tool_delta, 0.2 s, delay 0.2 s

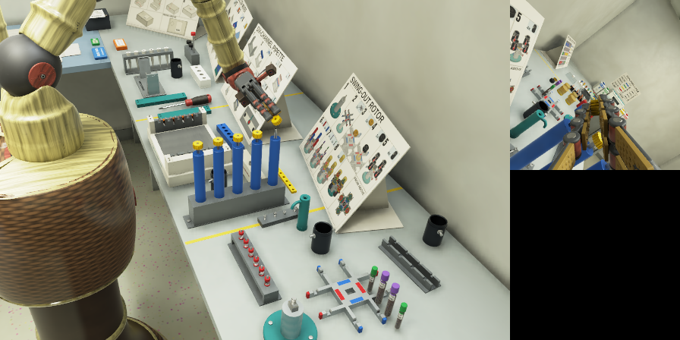R 63 616 1090, 37 0 -93, -52 -83 -21, 12. Base. Camera 886, 2 59 81, 100 -3 0

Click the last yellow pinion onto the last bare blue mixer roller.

R501501501500500595496 B500500500
